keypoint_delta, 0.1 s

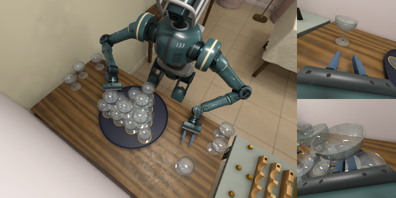R -188 786 440, 7 36 -93, -100 0 -7, 9. L 258 891 230, -36 37 -86, -92 0 39, 38. Base. Camera 937, 3 86 51, 100 -3 0

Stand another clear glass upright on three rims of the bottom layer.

R500500500529500502473500498 L500500500 B500500500
